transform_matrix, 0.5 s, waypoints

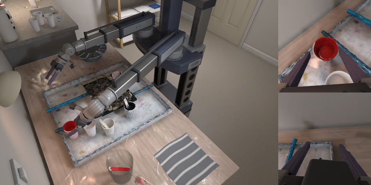R 849 -94 134, 76 8 -64, -5 -98 -18, 80. L 842 310 105, 50 -41 -76, -64 -77 0, 80. Camera 870 976 957, -39 -58 -72, -83 56 0
right matrix: 0.645 -0.054 0.762 0.849 -0.171 -0.982 0.075 -0.094 0.744 -0.179 -0.643 0.134; gripper: 0.080
left matrix: 0.585 -0.642 0.495 0.842 -0.492 -0.766 -0.413 0.310 0.645 -0.002 -0.765 0.105; gripper: 0.080

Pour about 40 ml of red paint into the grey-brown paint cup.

right matrix: 0.645 -0.054 0.762 0.849 -0.171 -0.982 0.075 -0.094 0.745 -0.179 -0.643 0.134
left matrix: 0.671 -0.643 0.369 0.843 -0.566 -0.766 -0.305 0.309 0.478 -0.004 -0.878 0.078; gripper: 0.076
